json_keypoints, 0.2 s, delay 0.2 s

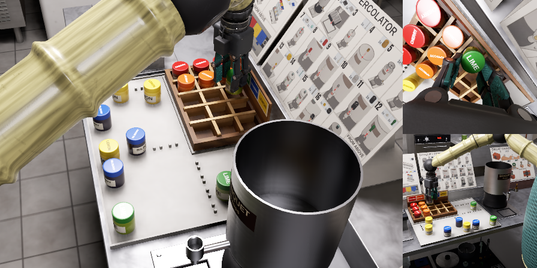R 888 55 103, 1 0 -100, 15 -99 0, 43. Camera 232 -666 842, 45 56 -69, 80 -60 2
{"arm": {"points": [887.1, 55.2, 222.9, 883.4, 86.5, 103.0, 892.5, 24.4, 102.9]}}

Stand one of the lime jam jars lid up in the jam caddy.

{"arm": {"points": [887.1, 56.1, 213.4, 884.0, 83.1, 93.4, 891.9, 29.7, 93.4]}}
